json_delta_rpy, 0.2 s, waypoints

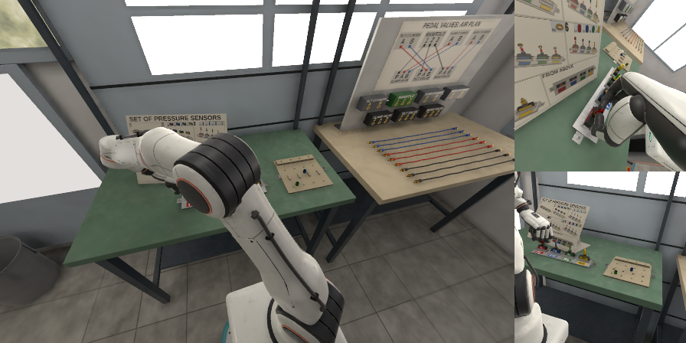R 558 249 916, 2 0 -100, 7 -100 0, 0, tips 25 51 154, 26 80 156, 9 64 89, -15 61 79, -31 59 72. Base. Camera 19 134 1492, 68 -21 -70, -30 -95 0

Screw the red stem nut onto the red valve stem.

{"arm": {"position": {"x": -0.5, "y": 1.4, "z": -3.0}, "rotation": {"roll": 0.0, "pitch": 1.0, "yaw": -22.5}, "thumb": {"thumb_x": 1.6, "thumb_y": 10.0, "thumb_z": -3.9}, "index": {"index_x": 1.7, "index_y": -9.7, "index_z": -4.6}, "middle": {"middle_x": 0.0, "middle_y": -0.5, "middle_z": 0.3}, "ring": {"ring_x": 0.1, "ring_y": -0.2, "ring_z": 0.0}, "little": {"little_x": 0.7, "little_y": -0.1, "little_z": 0.0}}, "base": {"forward": 0.0, "left": 0.1, "turn_left": 0.0}}
